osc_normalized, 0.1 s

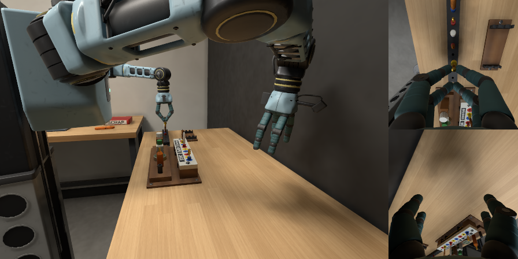R 507 -277 152, -6 12 -99, -91 -41 0, 110, tips 19 -63 131, 19 63 131, -19 63 131, -19 -63 131. L 390 319 123, 1 0 -100, 96 -27 1, 3, tips 19 11 131, 19 -9 131, -19 -6 130, -19 6 130. Base. Camera 105 -625 309, 42 87 -25, 90 -43 -1

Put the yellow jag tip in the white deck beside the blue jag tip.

[-0.002, 0.001, 0.001, 0.000, 0.000, 0.000, -0.97, 0.000, 0.000, 0.000, 0.000, 0.000, 0.000, 0.000, 0.000, 0.000, 0.000, 0.000, 0.000, -0.021, -0.139, 0.062, 0.000, -0.001, -0.048, 1.00, 0.000, -0.006, -0.006, 0.000, 0.007, 0.000, 0.000, 0.007, 0.000, 0.000, -0.007, 0.000, 0.000, 0.000, 0.000]
